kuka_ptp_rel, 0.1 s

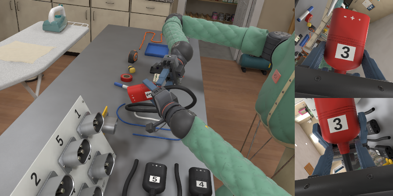R joints 89 36 -87 127 -136 34 154, 655 144 209, 40 85 -35, -35 -21 -91, 45. L joints 65 67 -70 127 -36 3 50, 695 136 194, 47 -88 3, 35 22 91, 69. Torso joints 538. Camera 768 971 652, -7 -86 -50, -100 3 9

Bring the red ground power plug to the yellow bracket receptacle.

R: PTP_REL {A1 0.06, A2 0.37, A3 0.04, A4 0.24, A5 0.24, A6 -0.08, A7 -0.18}
L: PTP_REL {A1 0.06, A2 0.01, A3 -0.07, A4 0.01, A5 -0.01, A6 -0.03, A7 0.02}
L: GRIP(59.6)
